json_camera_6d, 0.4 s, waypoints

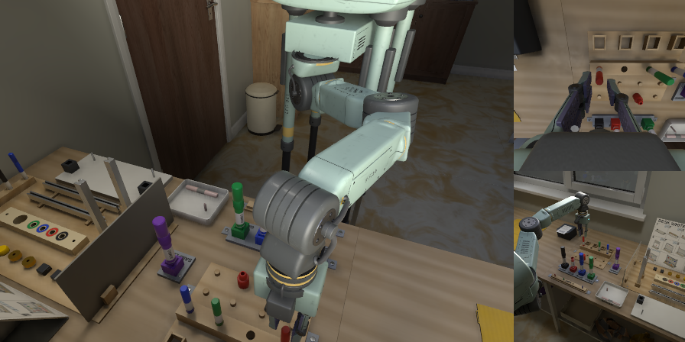R 46 235 472, 2 78 62, -92 -22 31, 26. Base. Camera 1355, -2 -78 -62
{"arm": {"position": [0.046, 0.235, 0.472], "rotation": [-0.384, 0.579, -0.719, -0.923, -0.224, 0.313], "gripper": 0.026}, "base": [0.000, 0.000, 0.000]}

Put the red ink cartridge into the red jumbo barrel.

{"arm": {"position": [0.046, 0.246, 0.482], "rotation": [-0.384, 0.579, -0.719, -0.923, -0.224, 0.313], "gripper": 0.000}, "base": [0.000, 0.000, 0.000]}
